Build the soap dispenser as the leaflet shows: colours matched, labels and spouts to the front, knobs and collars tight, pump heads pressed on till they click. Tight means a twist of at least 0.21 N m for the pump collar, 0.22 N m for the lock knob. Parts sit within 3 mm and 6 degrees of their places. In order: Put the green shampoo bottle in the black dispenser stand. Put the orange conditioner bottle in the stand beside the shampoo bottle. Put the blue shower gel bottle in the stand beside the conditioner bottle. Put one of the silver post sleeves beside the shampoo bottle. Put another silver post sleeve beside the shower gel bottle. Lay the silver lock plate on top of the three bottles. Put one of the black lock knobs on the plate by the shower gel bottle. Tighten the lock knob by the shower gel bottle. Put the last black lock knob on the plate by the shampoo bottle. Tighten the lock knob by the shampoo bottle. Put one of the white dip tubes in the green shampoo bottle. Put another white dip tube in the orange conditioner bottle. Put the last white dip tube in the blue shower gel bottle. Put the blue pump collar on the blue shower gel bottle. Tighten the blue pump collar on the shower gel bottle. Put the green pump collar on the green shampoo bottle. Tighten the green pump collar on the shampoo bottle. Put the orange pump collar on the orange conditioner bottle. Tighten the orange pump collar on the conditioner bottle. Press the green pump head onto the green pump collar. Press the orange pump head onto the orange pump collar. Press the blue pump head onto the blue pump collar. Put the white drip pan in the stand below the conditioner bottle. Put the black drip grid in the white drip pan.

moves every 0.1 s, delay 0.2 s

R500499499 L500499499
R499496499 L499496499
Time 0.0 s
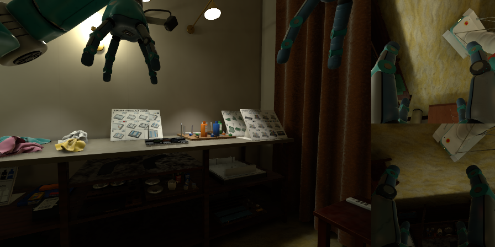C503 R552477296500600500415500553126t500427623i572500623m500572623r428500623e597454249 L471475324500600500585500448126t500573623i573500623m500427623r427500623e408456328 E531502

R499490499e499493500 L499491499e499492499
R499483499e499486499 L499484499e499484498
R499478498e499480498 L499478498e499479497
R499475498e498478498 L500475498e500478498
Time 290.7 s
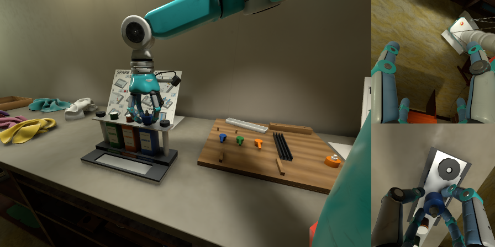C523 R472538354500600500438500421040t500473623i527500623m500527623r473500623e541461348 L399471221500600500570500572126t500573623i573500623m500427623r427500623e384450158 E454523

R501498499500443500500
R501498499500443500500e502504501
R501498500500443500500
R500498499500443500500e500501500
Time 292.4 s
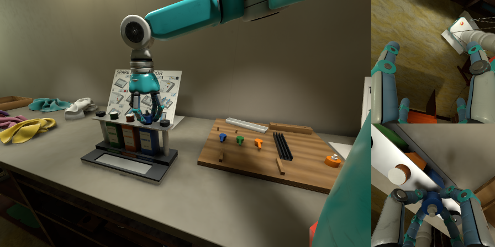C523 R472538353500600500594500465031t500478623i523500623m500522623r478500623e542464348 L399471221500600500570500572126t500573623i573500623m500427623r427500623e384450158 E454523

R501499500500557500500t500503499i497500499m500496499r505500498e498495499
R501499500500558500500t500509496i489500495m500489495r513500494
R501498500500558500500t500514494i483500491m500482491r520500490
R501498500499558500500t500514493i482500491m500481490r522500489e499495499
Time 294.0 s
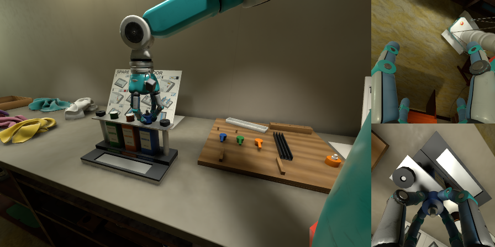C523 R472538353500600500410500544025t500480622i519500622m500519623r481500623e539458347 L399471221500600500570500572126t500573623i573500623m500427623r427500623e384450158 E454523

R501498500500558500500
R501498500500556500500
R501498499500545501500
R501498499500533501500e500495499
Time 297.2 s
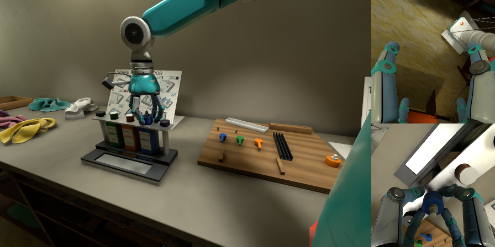C523 R472539354500600500533500594042t500472623i528500623m500528623r472500623e538455346 L399471221500600500570500572126t500573623i573500623m500427623r427500623e384450158 E454523

R501482499
R501487500
hold
hold
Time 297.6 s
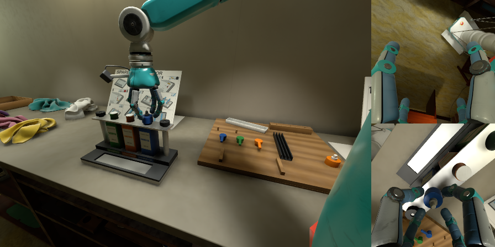C523 R472535353500600500533500594042t500472623i528500623m500528623r472500623e539453346 L399471221500600500570500572126t500573623i573500623m500427623r427500623e384450158 E454523

hold
R504485499t500497500i503500500m500503500r497500500
R511473499
R527470500e528481498
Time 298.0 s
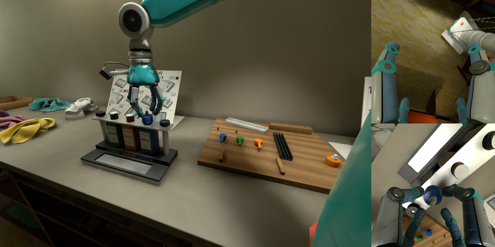C523 R472533354500600500533500594042t500472623i528500623m500528623r472500623e539453346 L399471221500600500570500572126t500573623i573500623m500427623r427500623e384450158 E454523

R543475500500499500500
R553486500500495500500
R557498501500490500500
R558507501500488499500
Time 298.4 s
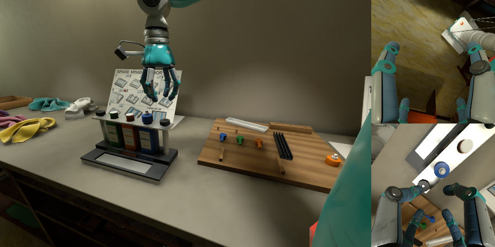C523 R486521354500600500532500595048t500469623i530500623m500530623r470500623e552445345 L399470221500600500570500572126t500573623i573500623m500427623r427500623e384450158 E454523

R558512501500489499500
R557514499500489499500
R557515496500488499500
R556515493500488500500
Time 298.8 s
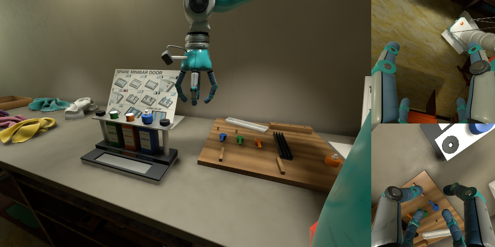C523 R508524354500600501517499598048t500469623i531500623m500530623r470500623e576446342 L399470221500600500570500572126t500573623i573500623m500427623r427500623e384449158 E454523

R555516491500489500500
R555516488500489499500
R554515485500489499500
R554516482499489500500
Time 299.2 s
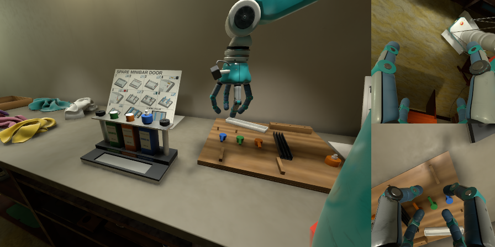C523 R535533351500600501498499600048t500469623i531500623m500530623r470500623e597450333 L399470221500600500570500572126t500573623i573500623m500427623r427500623e384450158 E454523

R553516481499489500500
R553515479500489499500e533504458
R552515478500488499500e531504455
R550516476500488500500e523497456
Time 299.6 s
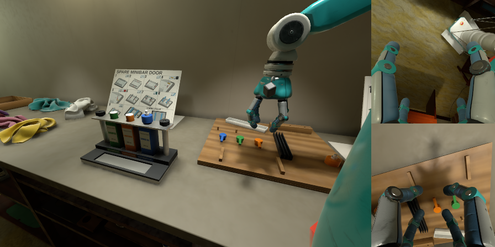C523 R559540343500600500481500598048t500469623i531500623m500530623r470500623e614451318 L399470221500600500570500572126t500573623i573500623m500427623r427500623e384450158 E454523

R550516474500489500500e513484461
R550515473500489500500e502472471
R549515473500488499500e493467483 L500499500
R548515474500488499500e489470493
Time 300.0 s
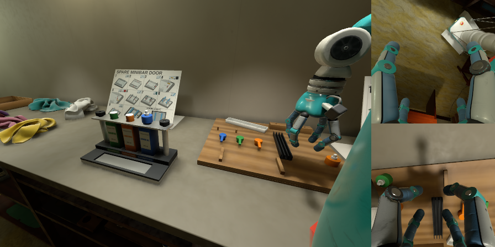C523 R581548332499600500464499593048t500469623i531500623m500530623r469500623e624449299 L399471221500600500570500572126t500573623i573500623m500427623r427500623e384450159 E454523

R545514475500489500500e487476501
R536511479500492500500e488484507
R525507484499494500500e491491509
R514503492e496496506
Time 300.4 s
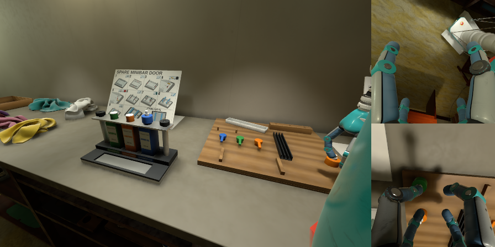C523 R599554322500600501450499587048t500469623i531500623m500530623r469500623e620437294 L399471221500600500570500572126t500573623i573500623m500427623r427500623e384450158 E454523

Re499499502
hold
hold
R500507502e499505511
R500515503e498512521
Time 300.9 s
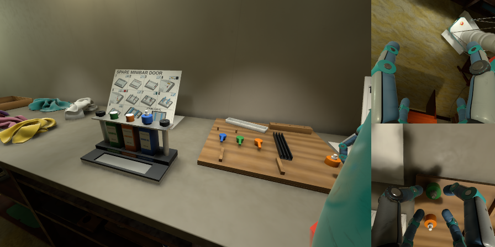C523 R606556318500600500445500584048t500469623i531500623m500530623r469500623e618434297 L399471221500600500570500572126t500573623i573500623m500427623r427500623e384450158 E454523

R500519503e500515520
R500518502e501516516
R499514501e501514512
R500510500e500510509
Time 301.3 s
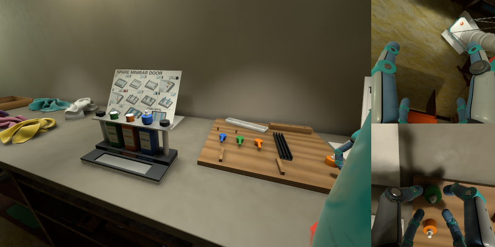C523 R606562318500600500446500584048t500469623i531500623m500530623r469500623e618439303 L399471221500600500570500572126t500573623i573500623m500427623r427500623e384450158 E454523

R500505500e500505505
Re500502502
hold
hold
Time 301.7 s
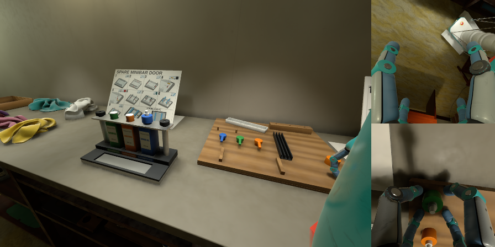C523 R606567319500600500446500584048t500469623i531500623m500530623r469500623e618443308 L399471221500600500570500572126t500573623i573500623m500427623r427500623e384450158 E454523

Rt500504500i497500500m500496500r504500500
Ri496500500m500495500r505500500
Rt500504500i496500500m500495500r505500500
Rt500504500i496500500m500495500r505500500
Rt500504500i496500500m500495500r505500500
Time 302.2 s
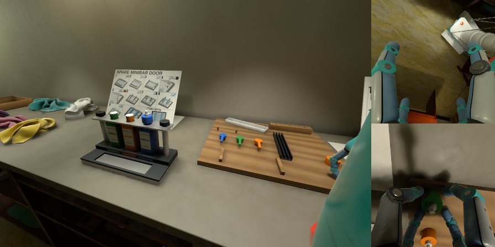C523 R606568319500600500446500584045t500471623i529500623m500529623r471500623e618443308 L399471221500600500570500572126t500573623i573500623m500427623r427500623e384450158 E454523

Rt500504500i496500500m500495500r505500500
Rt500504500i496500500m500495500r505500500
Rt500504500i496500500m500495500r505500500
Rt500499500i496500500m500499500r501500500
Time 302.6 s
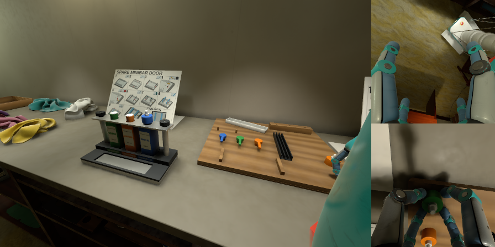C523 R606568319500600500446500584032t500477623i524500623m500522623r477500623e618443308 L399471221500600500570500572126t500573623i573500623m500427623r427500623e384450158 E454523

Rt500503499i496500499m500494498r506500498
Rt500509496i489500495m500487494r513500494
Rt500514494i482500491m500480490r520500490
Rt500514493i481500490m500480489r520500489
R499497501501499500500t500513494i482500491m500481490r519500490
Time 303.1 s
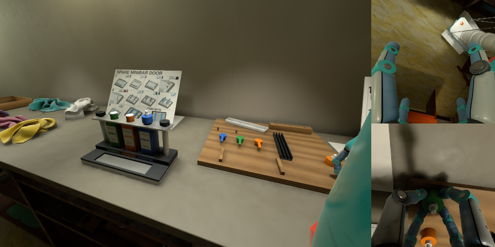C523 R606568319500600500446500584030t500478623i522500623m500521624r479500624e618443308 L399471221500600500570500572126t500573623i573500623m500427623r427500623e384450158 E454523

R491492504501493500500
R480487509500486500500
R466483517500478499500
R454481524500470499500
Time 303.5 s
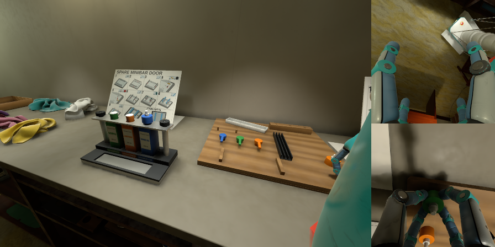C523 R604566320500600501442499581026t500479622i521500622m500519623r481500623e618443307 L399471221500600500570500572126t500573623i573500623m500427623r427500623e384450158 E454523

R449481526499466500500
R448481526499466500500
R448480525500466500500
R448480525500466500500
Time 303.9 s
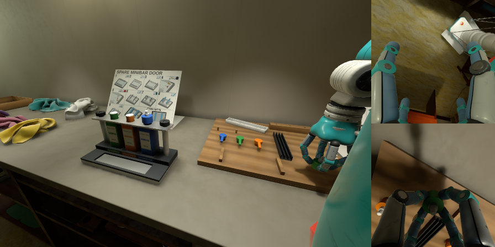C523 R586559329501600500414500551026t500479622i521500622m500519623r481500623e615442311 L399471221500600500570500572126t500573623i573500623m500427623r427500623e384450158 E454523

R448480524500465501500
R447481523500465501500
R446481522501466500500
R446480520501466500500
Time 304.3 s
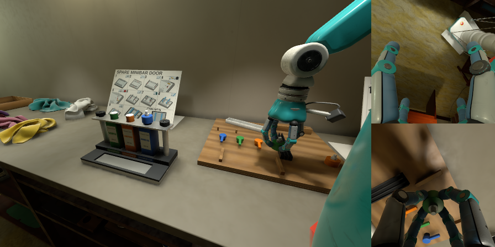C523 R566552339501600500400501508026t500479622i521500622m500519623r481500623e611447320 L399471221500600500570500572126t500573623i573500623m500427623r427500623e384450158 E454523

R446480519500466500500
R445480518500466500500
R445480516500465500500e462512527
R445480514500465500500
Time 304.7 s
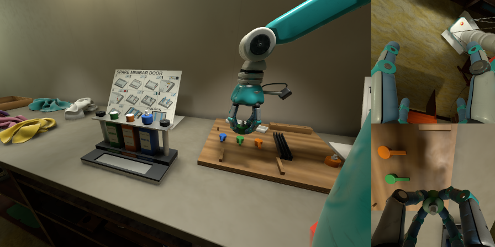C523 R539543349500600500413500451026t500479622i521500622m500519623r481500623e601456333 L399471221500600500570500572126t500573623i573500623m500427623r427500623e384450158 E454523

R444479512501466500500
R444480510501466500500
R444480508500466500500
R443480506500466500500
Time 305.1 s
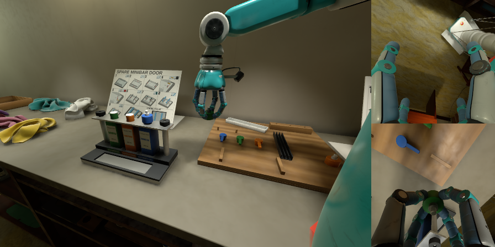C523 R518536356501600500444500417026t500480622i521500622m500519623r481500623e583461344 L399471221500600500570500572126t500573623i573500623m500427623r427500623e384450158 E454523

R442480504500465501500
R443481502500465501500e447499503
R443482500501466500500
R442484500501466500500
